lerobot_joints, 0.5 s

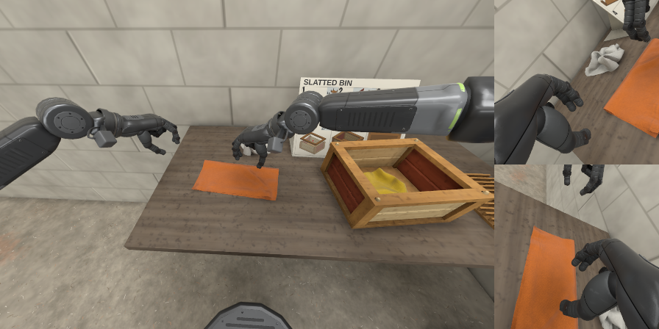R joints 125 26 -115 97 111 -31 0, 531 21 122, 7 10 -99, 45 89 12, 56, tips 15 11 125, 24 82 125, 7 82 125, -10 40 66, -21 39 60. L joints 84 70 -62 105 92 -51 -4, 556 272 152, 23 -18 -96, -76 58 -29, 36, tips 15 -21 124, 23 -72 125, 6 -72 125, -10 -40 66, -22 -39 60. Torso joints 184. Base. Head 3 35. Camera 162 6 469, 71 4 -70, 5 -100 -1
{"right_j1.pos": 124.8, "right_j2.pos": 26.2, "right_j3.pos": -115.4, "right_j4.pos": 97.2, "right_j5.pos": 110.6, "right_j6.pos": -31.0, "right_j7.pos": -0.1, "right_grip.pos": 58, "right_thumb_x.pos": 14.7, "right_thumb_y.pos": 11.3, "right_thumb_z.pos": 124.8, "right_index_x.pos": 23.9, "right_index_y.pos": 82.4, "right_index_z.pos": 125.2, "right_middle_x.pos": 6.5, "right_middle_y.pos": 82.4, "right_middle_z.pos": 125.3, "right_ring_x.pos": -10.0, "right_ring_y.pos": 39.9, "right_ring_z.pos": 65.9, "right_little_x.pos": -21.2, "right_little_y.pos": 39.0, "right_little_z.pos": 59.7, "left_j1.pos": 84.1, "left_j2.pos": 69.7, "left_j3.pos": -61.5, "left_j4.pos": 105.1, "left_j5.pos": 91.9, "left_j6.pos": -51.0, "left_j7.pos": -4.0, "left_grip.pos": 38, "left_thumb_x.pos": 15.0, "left_thumb_y.pos": -21.3, "left_thumb_z.pos": 124.3, "left_index_x.pos": 23.4, "left_index_y.pos": -72.2, "left_index_z.pos": 125.2, "left_middle_x.pos": 6.5, "left_middle_y.pos": -72.3, "left_middle_z.pos": 125.3, "left_ring_x.pos": -9.8, "left_ring_y.pos": -40.4, "left_ring_z.pos": 66.1, "left_little_x.pos": -21.5, "left_little_y.pos": -39.3, "left_little_z.pos": 59.5, "t1.pos": 184.0, "forward.pos": 0.0, "left.pos": 0.0, "turn_left.pos": 0.0, "pan.pos": 2.9, "tilt.pos": 35.4}

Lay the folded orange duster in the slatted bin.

{"right_j1.pos": 112.3, "right_j2.pos": 16.1, "right_j3.pos": -101.8, "right_j4.pos": 75.0, "right_j5.pos": 123.0, "right_j6.pos": -51.9, "right_j7.pos": -32.5, "right_grip.pos": 58, "right_thumb_x.pos": 14.8, "right_thumb_y.pos": 11.2, "right_thumb_z.pos": 124.8, "right_index_x.pos": 23.9, "right_index_y.pos": 82.6, "right_index_z.pos": 125.2, "right_middle_x.pos": 6.5, "right_middle_y.pos": 82.5, "right_middle_z.pos": 125.3, "right_ring_x.pos": -10.1, "right_ring_y.pos": 40.0, "right_ring_z.pos": 65.8, "right_little_x.pos": -20.9, "right_little_y.pos": 38.9, "right_little_z.pos": 59.7, "left_j1.pos": 84.1, "left_j2.pos": 69.8, "left_j3.pos": -61.5, "left_j4.pos": 105.2, "left_j5.pos": 91.9, "left_j6.pos": -51.0, "left_j7.pos": -3.9, "left_grip.pos": 37, "left_thumb_x.pos": 15.2, "left_thumb_y.pos": -21.0, "left_thumb_z.pos": 124.3, "left_index_x.pos": 23.4, "left_index_y.pos": -72.3, "left_index_z.pos": 125.2, "left_middle_x.pos": 6.4, "left_middle_y.pos": -72.6, "left_middle_z.pos": 125.3, "left_ring_x.pos": -9.9, "left_ring_y.pos": -40.4, "left_ring_z.pos": 65.9, "left_little_x.pos": -21.3, "left_little_y.pos": -39.3, "left_little_z.pos": 59.6, "t1.pos": 184.1, "forward.pos": 0.0, "left.pos": 0.0, "turn_left.pos": 0.0, "pan.pos": 3.0, "tilt.pos": 35.4}
